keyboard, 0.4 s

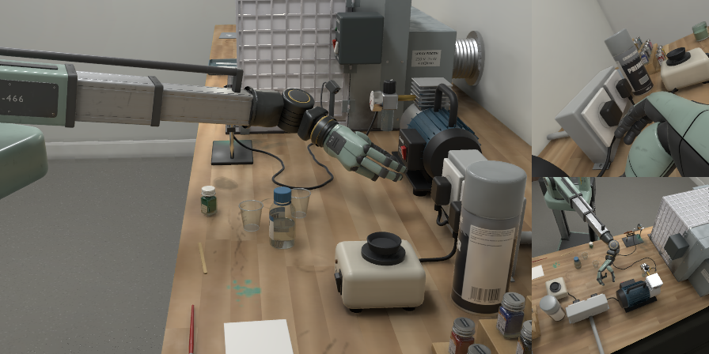R 245 468 1171, 88 46 4, 4 0 -100, 52, tips 15 13 124, 23 80 125, 6 80 125, -10 40 66. Camera 1442, 0 39 92, 100 1 0

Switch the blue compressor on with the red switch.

> a3 r1 w59 j3
